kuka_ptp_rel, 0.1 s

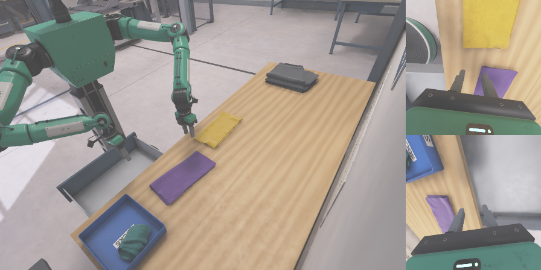R joints 65 47 -93 113 45 -70 -12, 555 -195 903, 36 1 -93, -93 6 -36, 43. L joints 87 18 -116 71 93 -58 -41, 695 99 903, 8 -5 -100, 99 -9 9, 40. Torso joints 747. Base. Camera 1349 -467 1646, -52 53 -67, 77 63 -10

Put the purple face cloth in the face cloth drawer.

R: PTP_REL {A1 0.76, A2 -1.79, A3 0.52, A4 -4.21, A5 3.11, A6 0.68, A7 -2.72}
L: PTP_REL {A1 0.05, A2 -1.08, A3 -0.60, A4 -0.73, A5 -0.38, A6 0.94, A7 0.74}
L: GRIP(42.3)
